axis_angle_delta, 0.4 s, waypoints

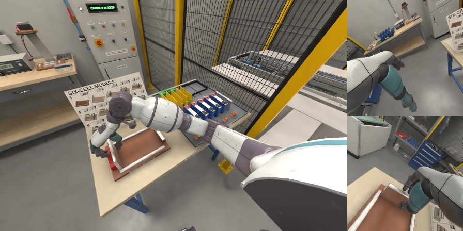R 541 98 106, 0 4 -100, -12 99 4, 37, tips 21 30 153, 30 87 154, 6 87 154. L 456 519 330, 1 0 -100, -94 -34 0, 119, tips 21 13 152, 30 -130 154, 6 -130 154. Base. Head -28 46. Camera 169 -38 618, 61 -33 -72, -47 -88 0

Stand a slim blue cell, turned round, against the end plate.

right position: 0.0 -0.6 2.6; rotation: 0.00 0.00 -1.00 1.5; gripper: 3.7; thumb: 0.0 0.0 0.0; index: 0.0 0.0 0.0; middle: 0.0 0.0 0.0
left position: 0.0 0.0 0.0; thumb: 0.0 0.0 0.0
base: 0.0 0.0 0.0
